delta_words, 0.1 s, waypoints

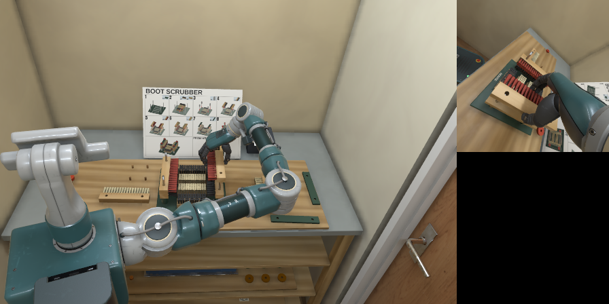R 13 824 927, 0 100 2, -100 0 -9, 55, tips 16 12 124, 24 81 125, 6 81 125, -10 43 56, -22 42 50. Base. Camera 996, 5 64 77, 100 -7 0

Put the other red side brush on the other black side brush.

R down 49 cw 1 close 15t501522497i499489499m500490498r500500500l501500501 B500500500
